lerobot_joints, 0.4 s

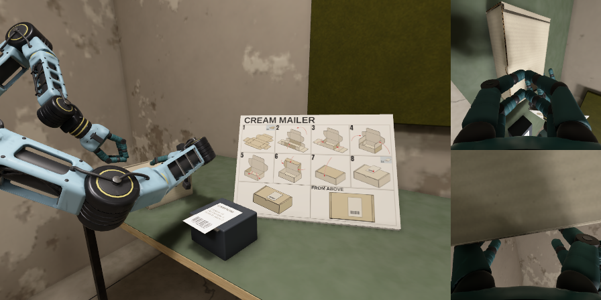R joints 49 31 -46 71 -67 70 26, 556 -54 91, 0 91 -42, -98 8 16, 90, tips 18 -53 131, 19 53 131, -19 53 131, -19 -53 131. L joints 137 3 -122 127 72 -63 -52, 423 -2 153, 70 0 -72, 72 0 70, 0, tips 18 4 130, 19 -7 131, -19 -6 131, -19 5 129. Torso joints 614. Base. Camera 149 -837 374, 63 74 -26, 75 -66 -4
{"right_j1.pos": 48.9, "right_j2.pos": 31.1, "right_j3.pos": -45.7, "right_j4.pos": 71.2, "right_j5.pos": -67.2, "right_j6.pos": 69.9, "right_j7.pos": 25.8, "right_grip.pos": 81, "right_thumb_x.pos": 18.5, "right_thumb_y.pos": -53.2, "right_thumb_z.pos": 131.2, "right_index_x.pos": 18.6, "right_index_y.pos": 53.2, "right_index_z.pos": 131.1, "right_middle_x.pos": -18.6, "right_middle_y.pos": 53.0, "right_middle_z.pos": 131.2, "right_ring_x.pos": -18.6, "right_ring_y.pos": -52.6, "right_ring_z.pos": 131.2, "left_j1.pos": 137.4, "left_j2.pos": 3.0, "left_j3.pos": -121.8, "left_j4.pos": 127.3, "left_j5.pos": 72.1, "left_j6.pos": -63.2, "left_j7.pos": -52.3, "left_grip.pos": 0, "left_thumb_x.pos": 18.1, "left_thumb_y.pos": 4.1, "left_thumb_z.pos": 129.7, "left_index_x.pos": 18.6, "left_index_y.pos": -7.1, "left_index_z.pos": 130.8, "left_middle_x.pos": -18.6, "left_middle_y.pos": -6.4, "left_middle_z.pos": 131.1, "left_ring_x.pos": -18.6, "left_ring_y.pos": 4.9, "left_ring_z.pos": 128.7, "t1.pos": 614.1, "forward.pos": 0.0, "left.pos": 0.0, "turn_left.pos": 0.0}

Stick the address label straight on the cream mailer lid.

{"right_j1.pos": 50.0, "right_j2.pos": 30.6, "right_j3.pos": -45.9, "right_j4.pos": 70.1, "right_j5.pos": -67.5, "right_j6.pos": 70.5, "right_j7.pos": 25.6, "right_grip.pos": 82, "right_thumb_x.pos": 18.5, "right_thumb_y.pos": -52.2, "right_thumb_z.pos": 130.8, "right_index_x.pos": 18.6, "right_index_y.pos": 54.8, "right_index_z.pos": 130.8, "right_middle_x.pos": -18.6, "right_middle_y.pos": 53.3, "right_middle_z.pos": 131.1, "right_ring_x.pos": -18.6, "right_ring_y.pos": -52.8, "right_ring_z.pos": 131.2, "left_j1.pos": 138.0, "left_j2.pos": 7.3, "left_j3.pos": -122.3, "left_j4.pos": 127.8, "left_j5.pos": 75.4, "left_j6.pos": -61.4, "left_j7.pos": -58.0, "left_grip.pos": 0, "left_thumb_x.pos": 18.1, "left_thumb_y.pos": 4.3, "left_thumb_z.pos": 129.4, "left_index_x.pos": 18.6, "left_index_y.pos": -3.9, "left_index_z.pos": 128.7, "left_middle_x.pos": -18.6, "left_middle_y.pos": -3.0, "left_middle_z.pos": 129.1, "left_ring_x.pos": -18.6, "left_ring_y.pos": 6.3, "left_ring_z.pos": 128.5, "t1.pos": 614.0, "forward.pos": -0.1, "left.pos": 0.1, "turn_left.pos": 0.0}
